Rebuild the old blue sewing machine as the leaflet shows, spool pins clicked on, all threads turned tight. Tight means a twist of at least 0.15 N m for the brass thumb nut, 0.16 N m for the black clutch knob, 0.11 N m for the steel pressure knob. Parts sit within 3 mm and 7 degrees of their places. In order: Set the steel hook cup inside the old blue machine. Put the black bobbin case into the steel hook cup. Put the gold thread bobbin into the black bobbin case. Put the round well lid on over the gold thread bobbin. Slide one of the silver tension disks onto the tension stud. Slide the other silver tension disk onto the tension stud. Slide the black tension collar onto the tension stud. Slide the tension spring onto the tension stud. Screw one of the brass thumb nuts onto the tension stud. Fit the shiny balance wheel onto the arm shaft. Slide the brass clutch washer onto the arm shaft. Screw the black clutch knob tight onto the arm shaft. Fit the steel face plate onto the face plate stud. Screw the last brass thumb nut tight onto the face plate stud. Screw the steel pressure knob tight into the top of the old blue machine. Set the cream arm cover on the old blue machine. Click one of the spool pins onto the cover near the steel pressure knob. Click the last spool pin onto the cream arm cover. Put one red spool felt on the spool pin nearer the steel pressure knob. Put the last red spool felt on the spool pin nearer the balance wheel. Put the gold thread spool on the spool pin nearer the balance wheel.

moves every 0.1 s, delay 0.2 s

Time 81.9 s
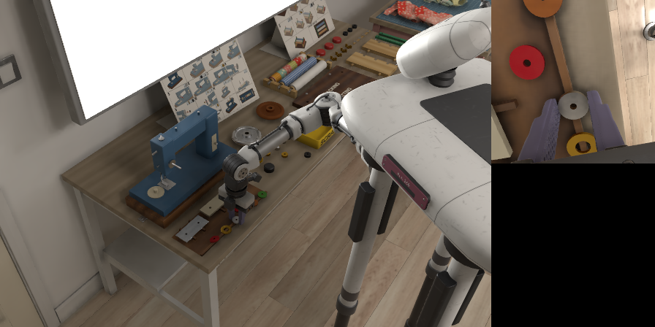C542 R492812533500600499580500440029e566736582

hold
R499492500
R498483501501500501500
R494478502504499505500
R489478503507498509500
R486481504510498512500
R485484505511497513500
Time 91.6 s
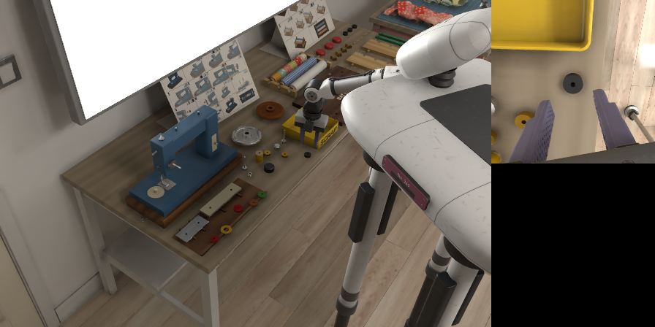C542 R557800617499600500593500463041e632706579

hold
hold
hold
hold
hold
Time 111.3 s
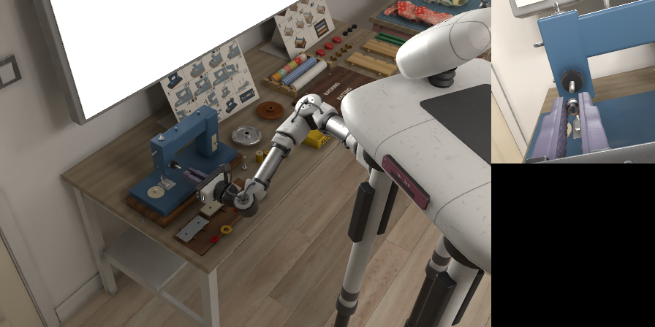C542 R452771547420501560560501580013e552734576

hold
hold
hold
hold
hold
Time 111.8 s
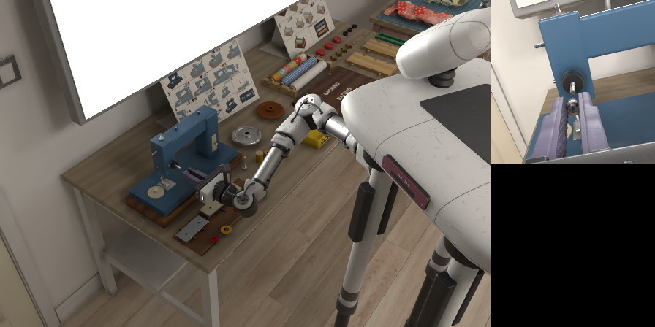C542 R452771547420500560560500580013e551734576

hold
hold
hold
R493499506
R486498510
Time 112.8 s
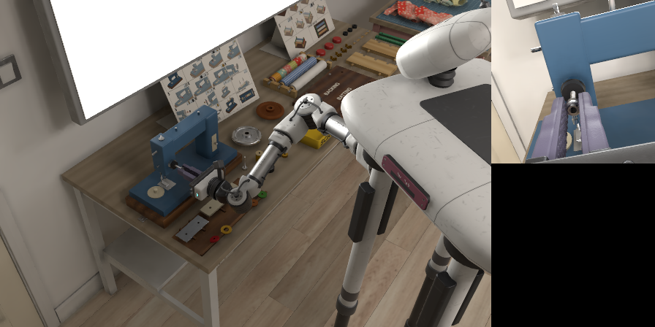C542 R447771550420500560560500580013e551733575

hold
hold
R494500505
R489500509
R489500508
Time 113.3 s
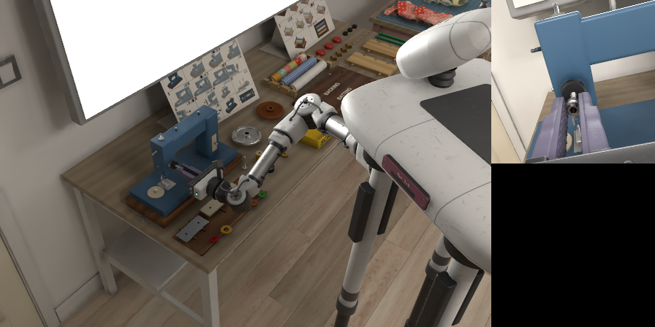C542 R447771550420500560560500580013e551733575

R493500505
hold
hold
hold
hold
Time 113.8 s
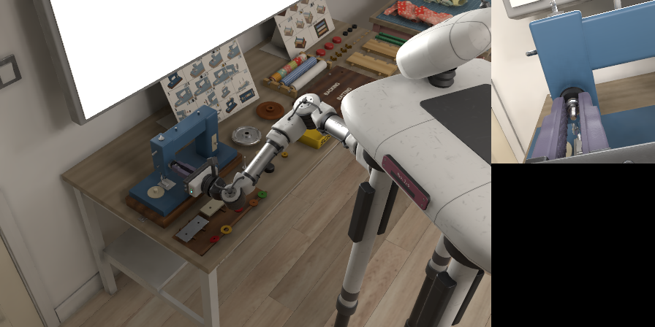C542 R443771553420500560560500580013e550733575

R500500500499500500510
R500500500499500500509
R500500500500500500500
hold
hold
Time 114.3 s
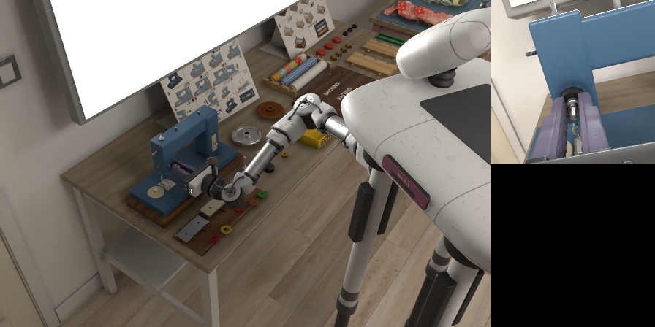C542 R443771553420501560560501580013e550733575

hold
hold
hold
R507500495
R515500492499500500516
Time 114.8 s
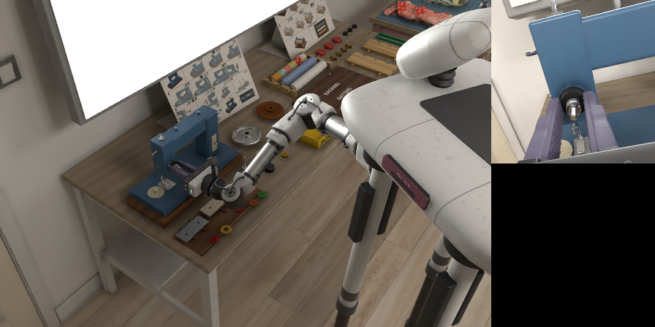C542 R443771553420501560560501580022e550733575

R525500498494500499500
R532500508488501498500e530495516
R532500518484501498500e538492518
R528500523482502498500
R524500526482502497500
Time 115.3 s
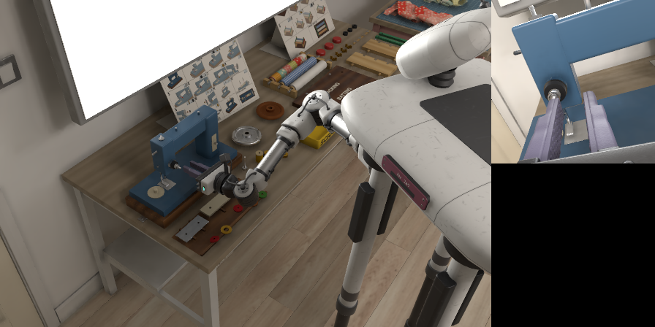C542 R455771554420510559560509579024e558732579

R522501525481503497500
R521501524481504497500
R521502522482504497500
R520502522482505497500
R519502521482506496500
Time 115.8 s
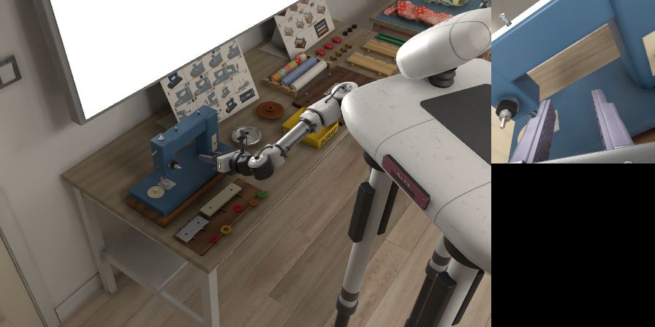C542 R467771567424534556565532569038e580729586

R519502521482506496500
R520502520483507496500
R520503520483508496500
R519503520483508496500
R519503520484508495500
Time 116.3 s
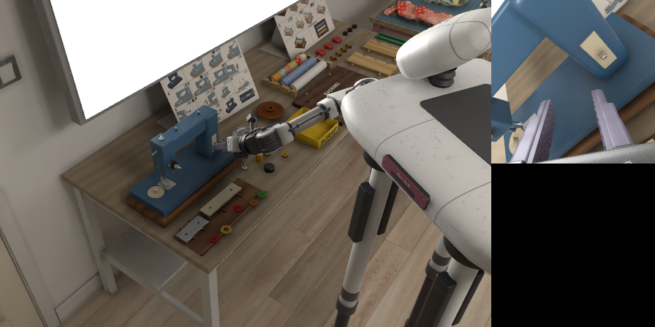C542 R478772578434556549575546548038e597726588

R519503519484509495500
R519504519484510495500e514491499
R519505518484510494500
R519505519485510494500
R520507519486511494500
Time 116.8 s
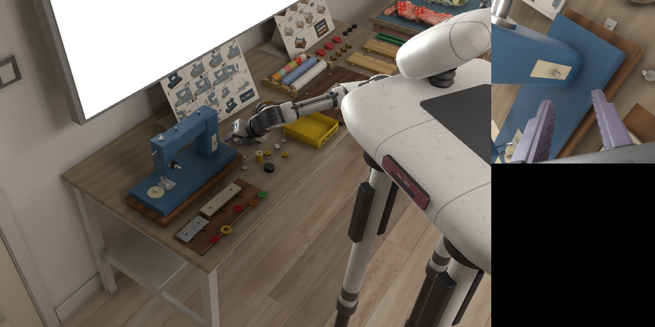C542 R488774589447575539585550519038e606723588

R520509519486512494500
R520510518486512493500
R519512518487512492500
R519513518488512492500
R520514518488512492500
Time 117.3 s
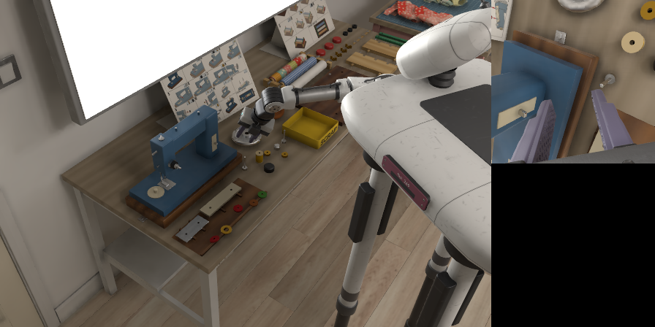C542 R499778599464589527591540488038e611722587

R520516518488513492500
R520518518489513491500e493502501
R520520518490513491500e493501501
R521521519491513491500
R521523520491513490500
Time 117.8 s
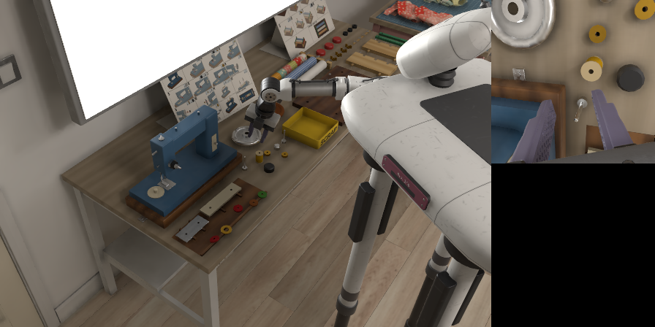C542 R509787608483598512589520460038e609724587

R519525518492512491500
R516525514494509493500
R509516508497505496500
hold
hold
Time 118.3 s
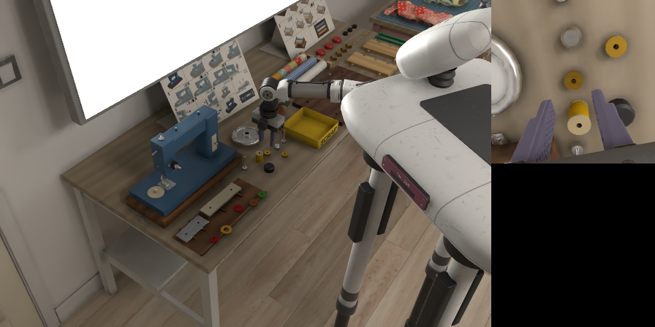C542 R519800618499600499580500440038e604729587

hold
R500500501
hold
hold
R500512499e498504500
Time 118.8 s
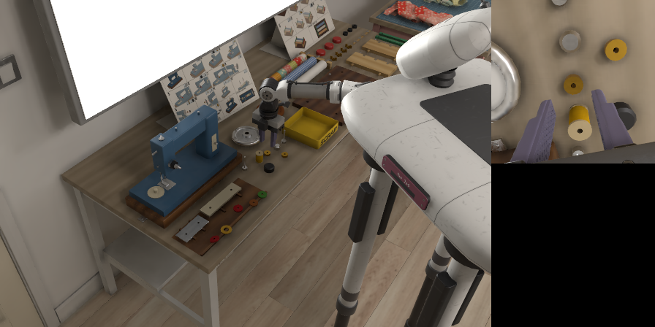C542 R519800618500600499580500440038e604729587

R501524499e499509499
R501528500e497513499
R500524500e496513499
R500518500e498509499
R500512500
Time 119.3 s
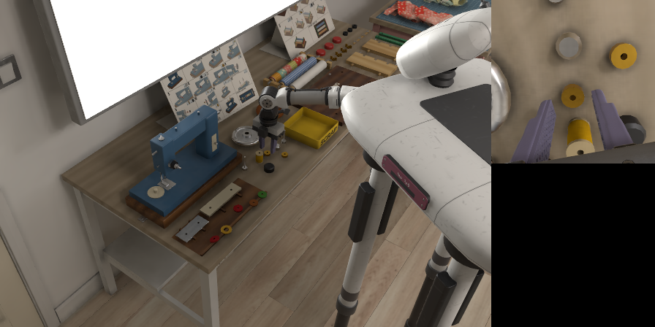C542 R519809618500600499580500440038e603732587

R500507500
hold
hold
R500499500501500500494
hold
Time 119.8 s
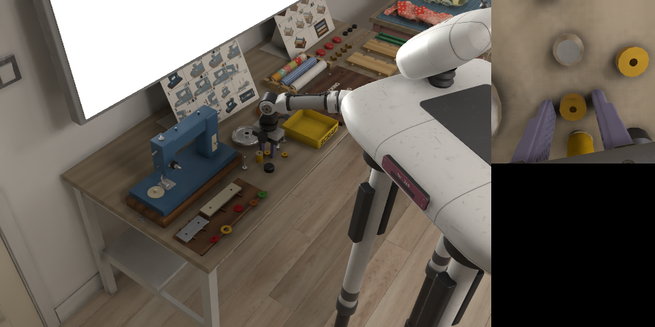C542 R519814618500600499580500440038e602736587

R500500500500500500500
hold
hold
R500500500500500500494
hold
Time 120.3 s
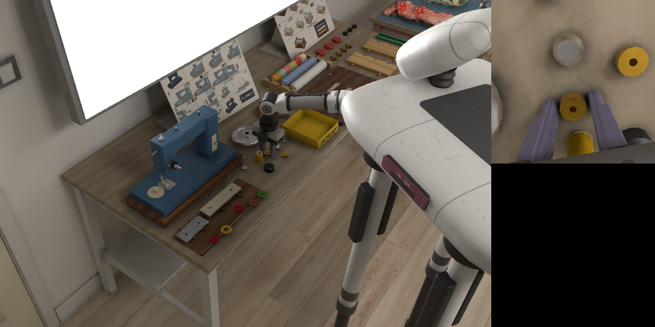C542 R519814618500600500580500440032e602735587

R500500500500500500494
hold
hold
hold
R500500500500500500494
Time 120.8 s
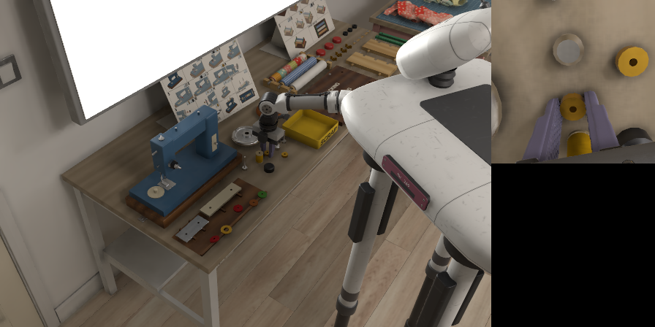C542 R519814618500600500580500440024e602735587

hold
hold
hold
R500491500
R500482500500499500500
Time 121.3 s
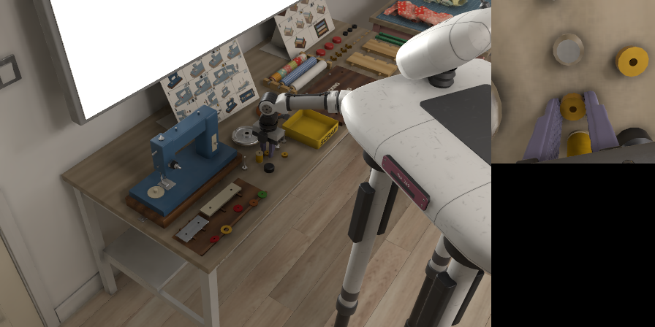C542 R519814618500600500580500440024e602735587

R499473500503496503500
R499469500507492505500
R498468499510489507500e522481499
R497471497510487508500e522483498
R493475492511487508500
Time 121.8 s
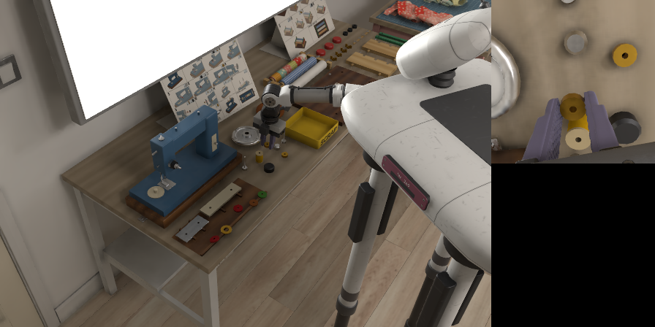C542 R519802618494600507585508447024e607731587

R488480486511487507500
R485485482511487507500
R484489481512487507500
R483491480512487507500
R483492480512488507500
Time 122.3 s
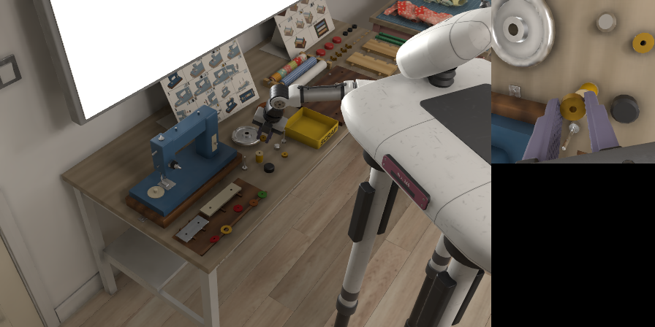C542 R513790611477594524592529473024e616725586

R484493480512488507500
R484494480513488507500e504501499
R483494480514488506500e499502500
R483494480514489506500e497505500
R483495480514489506500e497506501
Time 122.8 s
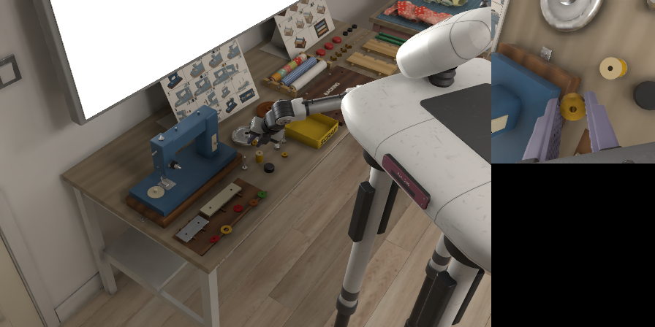C542 R505786600459583538590544503024e619725585

R483495481515490506500e494509501
R482494480515490505500
R482493479515491505500
R481495478516491505500
R480494477517492505500
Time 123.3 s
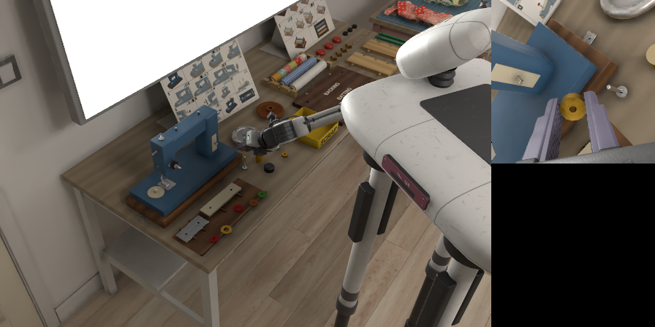C542 R495783589442566548582547533024e616729586

R479493476517493504500
R478493474517493504500
R477493473518494503500
R475493471518495503500
R473493470518495503500
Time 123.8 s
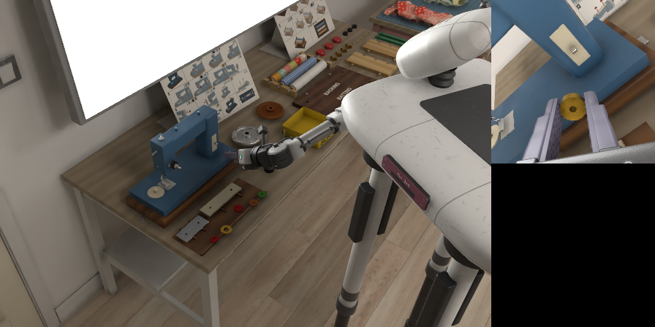C542 R484780576430544557572539558024e604735587

R473493469518495503500
R472492467518496503500
R471492465518496502500
R469492465519496502500
R469492467518496502500e448498483
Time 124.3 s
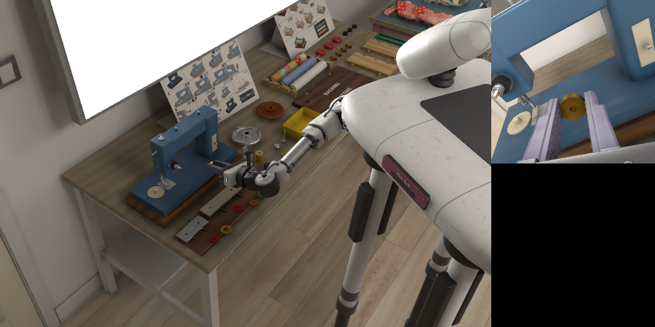C542 R468776557423518561564518575024e574741583

R469493475515497502500
R472494484511498501500
R483497492506498501500
hold
hold
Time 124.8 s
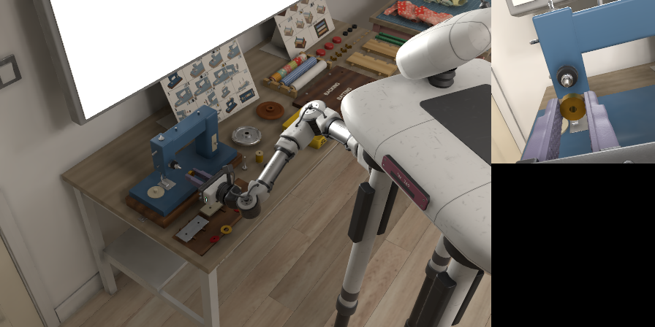C542 R454772546420501560560501580024e556740577

hold
hold
hold
hold
hold
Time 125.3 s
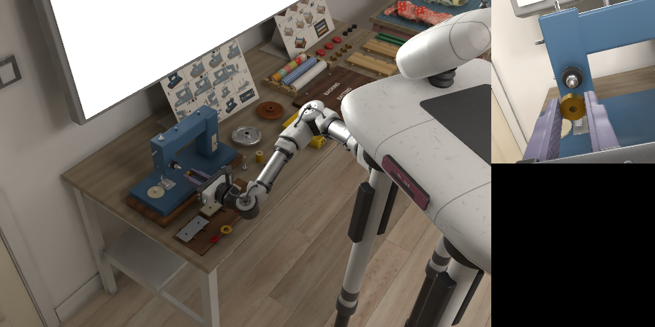C542 R454772546419500559559501581024e555740576

hold
hold
hold
R498500501
R492497506500501500500
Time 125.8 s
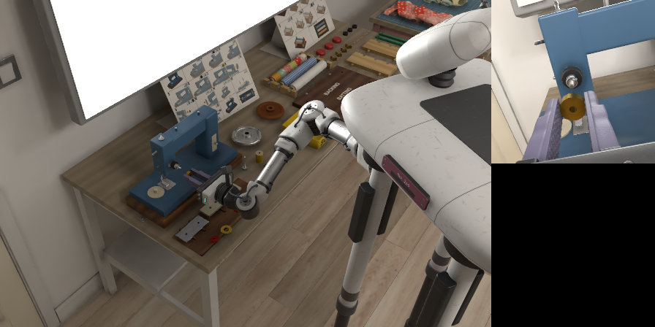C542 R454772546419500559559501581024e555740576

R487494510
R488496509
R492498506
R494500504
R496500503
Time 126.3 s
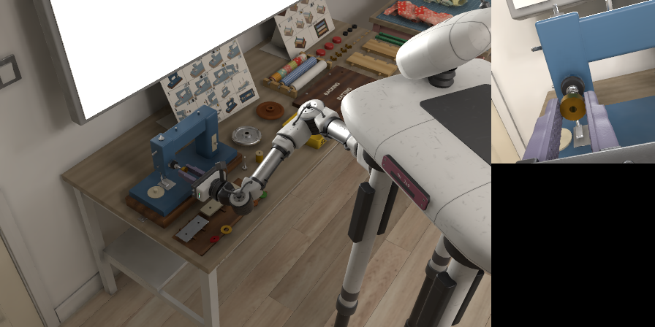C542 R449771549420500560560501580024e554739576

hold
R499500501
hold
R500500500
hold
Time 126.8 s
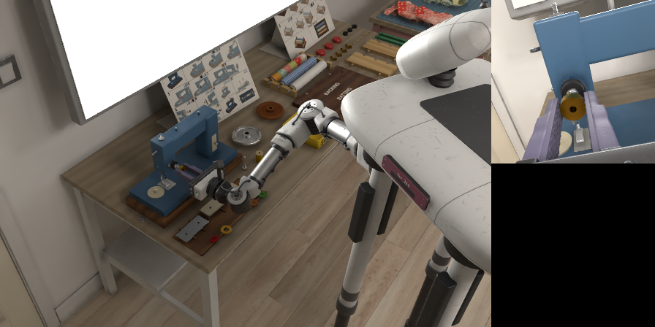C542 R447771550420500560560501580024e554739576

R500500500
R498500502
R495500504
hold
hold
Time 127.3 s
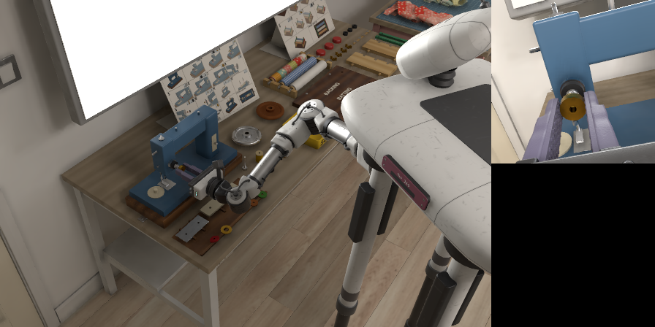C542 R447771551420500560560501580024e554739576

R499500501
hold
R499500501491500507500
R499500500474500519500
R499500500461500528500e520541497
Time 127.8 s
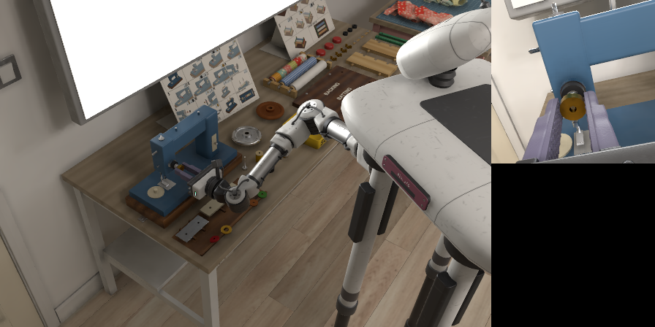C542 R446771551420500560560503580024e553739576

R499500500457500532500
R500500501458500532500
R500500501458500532500e519545485
R499500501458500532500
R499500500458500531500
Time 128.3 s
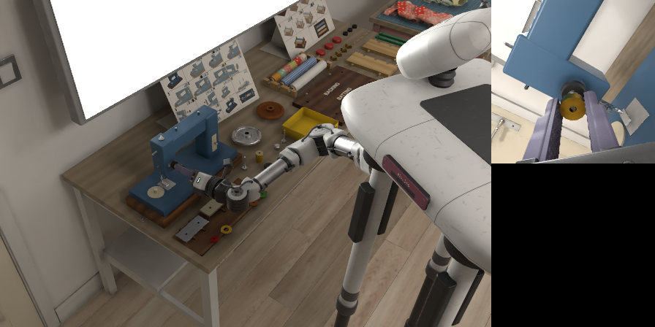C542 R446771551419500559536579549024e563760573

R499500501458500531500e515541473
R500500501457500532500
R500500501457501532500e511536468
R500500501458501531500
R499500500458500531500
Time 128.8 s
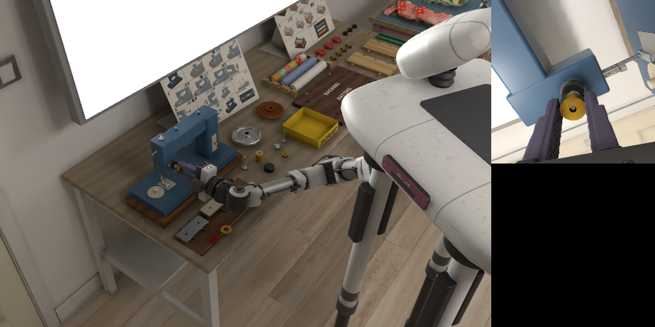C542 R446771551419500559481594473024e572782560

R500500501458500532500e507527463
R500500501458500532500
R500500501458500532500e503520464
R500500500458500532500
R500500500458500532500
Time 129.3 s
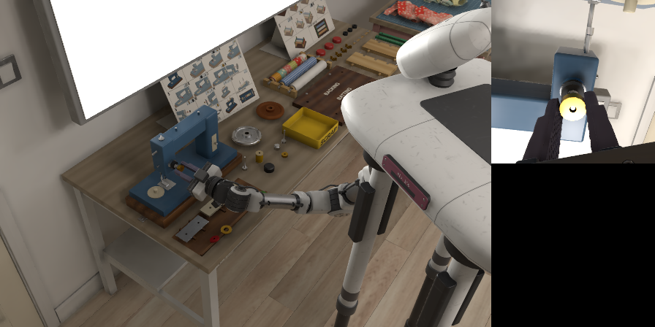C542 R446770552419500559443525422024e576798540

R500500500457500532500e499510474
R500500500457500531500
R500500500458500531500
R500500500458500532500
R500500500458500532500
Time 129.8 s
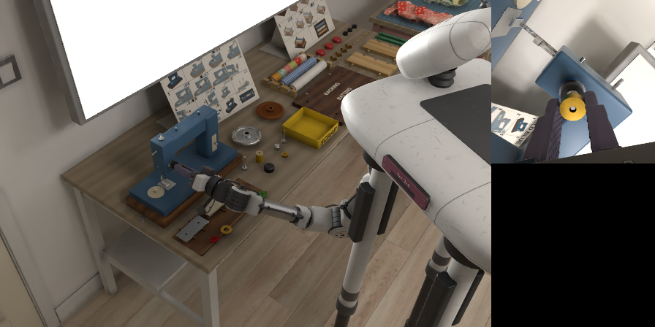C542 R446770552420500560456433440024e577805525

R500500500458500532500e499502491
R500500500458500532500
R500500500458500532500
R500500500467500525500
R500499500484500513500
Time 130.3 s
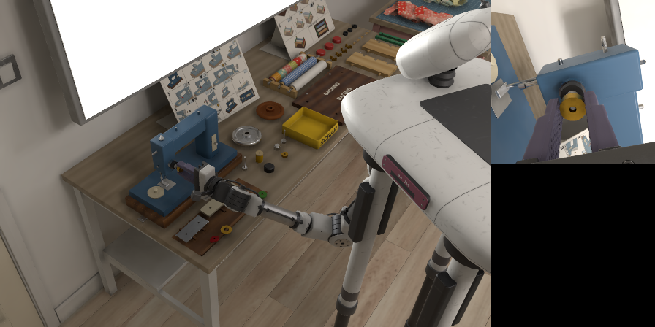C542 R446771552420500560509401512024e576807517

hold
hold
R500499500500501500500
hold
R500499500500500500510
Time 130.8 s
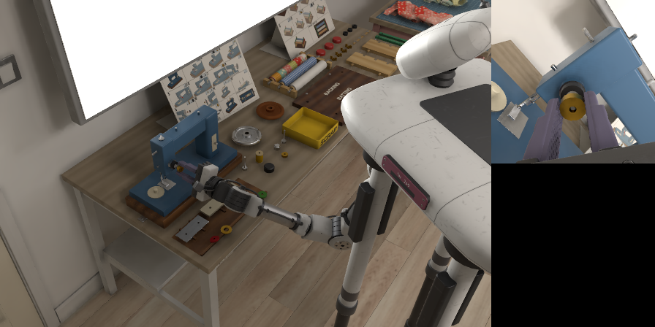C542 R446771552420500560525409533023e576808515

R500499500500500500509
hold
hold
hold
hold
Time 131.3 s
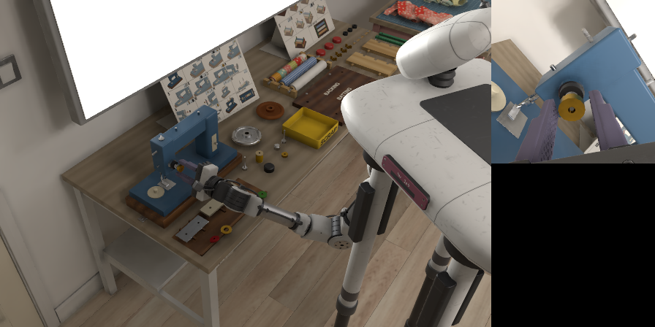C542 R446770552420500560525409533033e576807515

R500501499
R500501499500499500500
R501500499503499498500
R501500500518500486500
R500500500534500474500
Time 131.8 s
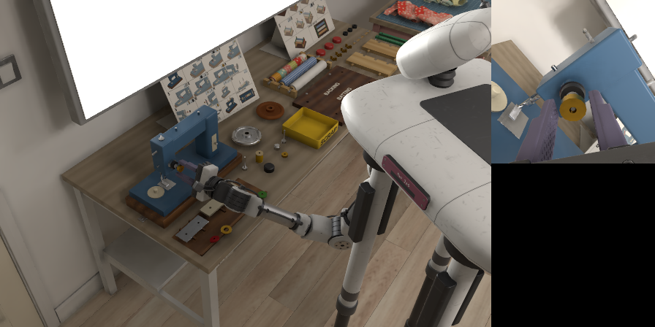C542 R446770552420500560525409533032e576808515

R500500500542500468500e501498511
R500500500544500467500
R500500500544500467500
R500500500543500467500e501496516
R500500500543500467500
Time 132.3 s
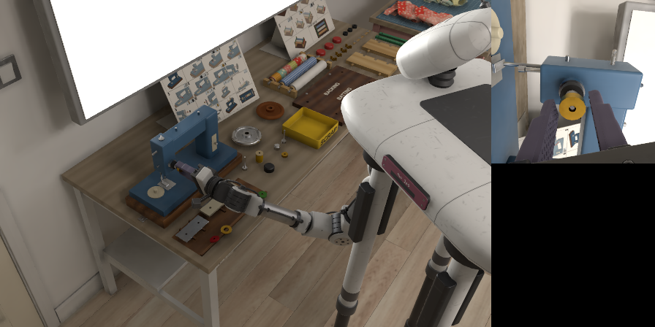C542 R446771552420500560471413461032e577807520

R500500500544500467500
R500500500544500467500e500491525
R500500501543500467500
R500500500543500467500e499485534
R500500499543500467500
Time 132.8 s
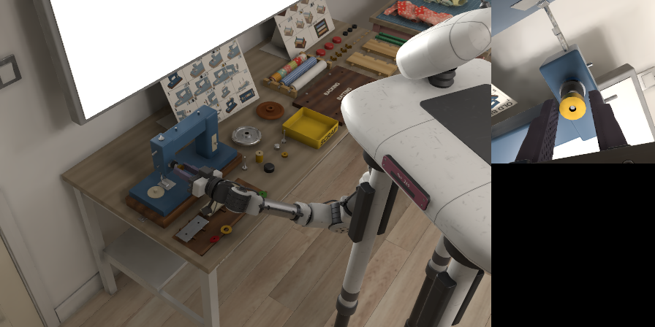C542 R446770552420499560441486421032e577804529

R500500500543500467500e496478538
R499500500543500467500
R499500501544500467500e492470539
R500500500544500467500
R500500500543500467500e489464536
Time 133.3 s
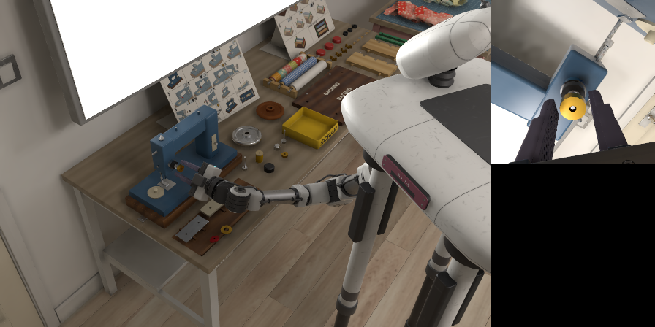C542 R446771551420500560461576448032e575794548

R500500500543500467500
R500500500543500467500
R500500500543500467500e483457526
R499500499543500467500
R499500500543500467500
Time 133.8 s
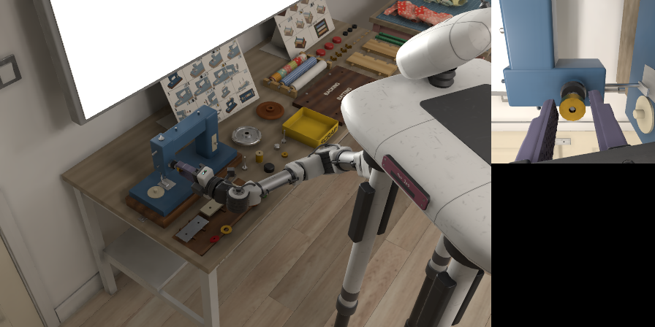C542 R446771551420500559518595525032e569774566

R500500500543500467500e478452514
R500500500544500467500
R500500500544500467500
R500500500543500467500
R500500500543500467500e475450497
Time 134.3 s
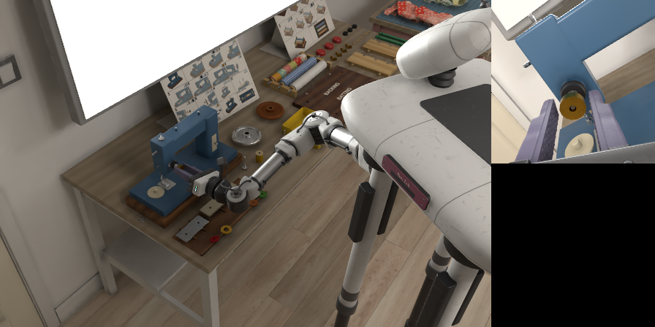C542 R446771551420500559558523578032e559749575

R500500500543500467500
R500500500543501467500
R500500500543501467500
R500500500543500467500
R500500500543500467500e483469485
